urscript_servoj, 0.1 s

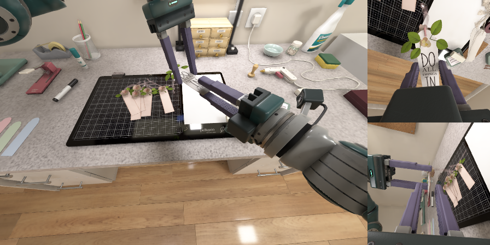R joints 37 13 -79 66 -18 22 -41, 338 149 199, 22 96 -18, 6 -19 -98, 22. L joints 26 33 -14 91 56 -103 95, 353 217 194, 3 -32 -95, 97 -20 10, 35. Torso joints 659. Camera 152 47 381, 41 36 -84, 66 -75 0
servoj([0.6463, 0.2223, -1.3840, 1.1478, -0.3174, 0.3839, -0.7113]) # right
rq_move(184) # right
servoj([0.4563, 0.5714, -0.2390, 1.5947, 0.9742, -1.7916, 1.6637]) # left
rq_move(142) # left
set_torso([0.659])

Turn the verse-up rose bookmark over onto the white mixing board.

rq_move(252) # right
rq_move(143) # left
